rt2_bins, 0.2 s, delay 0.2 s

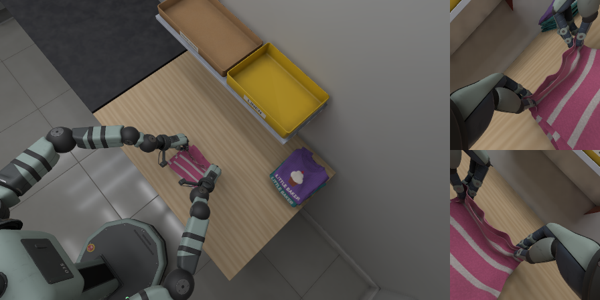R 679 -55 884, 15 21 -97, 95 22 20, 0, tips 13 31 105, 18 43 106, 7 42 106, -11 38 103. L 665 99 881, 14 -18 -97, -97 15 -17, 0, tips 13 -32 105, 19 -43 106, 2 -38 104, -11 -38 102. Base. Camera 498 -256 1963, 26 20 -95, 74 -67 6

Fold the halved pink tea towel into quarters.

0 133 129 119 125 136 128 255 128 128 128 128 128 128 128 128 128 128 128 128 132 128 119 130 135 128 255 128 128 128 128 128 128 128 128 128 128 128 128 128 128 128
